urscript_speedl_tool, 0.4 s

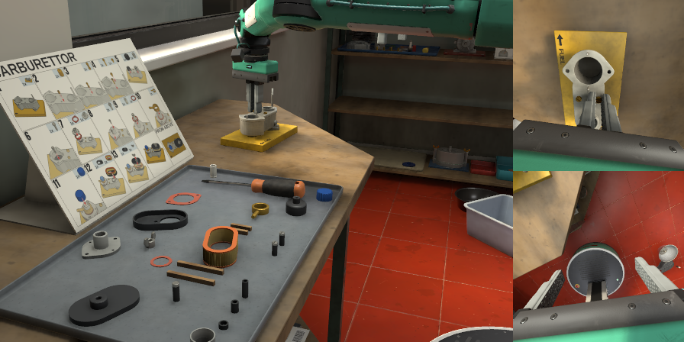R 337 144 1360, 0 100 0, 60 0 80, 110. L -2 322 1343, 0 100 0, -79 0 61, 9. Base. Camera 404, 0 34 94, 100 -1 0

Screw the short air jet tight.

speedl(in_tool([0.000, 0.000, 0.000, 0.00, 0.00, 0.00]), a=5) # right
rq_move(0) # right
speedl(in_tool([0.000, -0.001, 0.000, -0.01, 0.00, 2.00]), a=5) # left
rq_move(255) # left
set_base([0.000, 0.000, 0.000])
